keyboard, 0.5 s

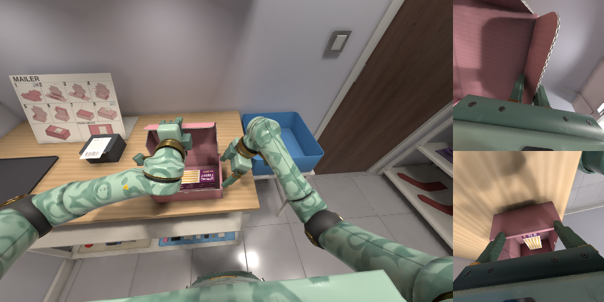R -8 461 311, -52 85 -3, 7 0 -100, 100. L -144 304 377, -7 16 98, -2 -99 16, 18. Base. Head -5 49. Camera 543, 0 75 66, 100 0 0

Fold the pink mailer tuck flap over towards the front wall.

L> f8 s3 i20 j2 x6
